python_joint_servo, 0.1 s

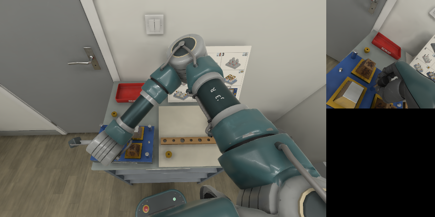R joints 90 4 -118 119 -132 93 -37, 391 86 96, 2 6 -100, 95 -30 1, 0, tips 15 43 122, 23 61 125, 6 49 121, -9 40 61, -21 39 55. Torso joints 785. Base. Head -16 55. Camera 124 -20 646, 55 -16 -82, -27 -96 0
arm.servo_j([1.567, 0.070, -2.060, 2.081, -2.305, 1.617, -0.653])
arm.gripper.move(0.000)
arm.move_thumb(0.015, 0.043, 0.122)
arm.move_index(0.023, 0.061, 0.125)
arm.move_middle(0.006, 0.049, 0.121)
arm.move_ring(-0.009, 0.040, 0.061)
arm.move_little(-0.021, 0.039, 0.055)
torso.move(0.785)
base.move(0.000, 0.000, 0.000)
head.move(-0.277, 0.959)

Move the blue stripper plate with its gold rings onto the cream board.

arm.servo_j([1.612, 0.084, -2.008, 2.114, -2.249, 1.641, -0.671])
arm.move_thumb(0.025, 0.090, 0.082)
arm.move_index(0.018, 0.028, 0.107)
arm.move_middle(0.004, 0.032, 0.110)
arm.move_ring(-0.010, 0.040, 0.058)
arm.move_little(-0.021, 0.039, 0.053)
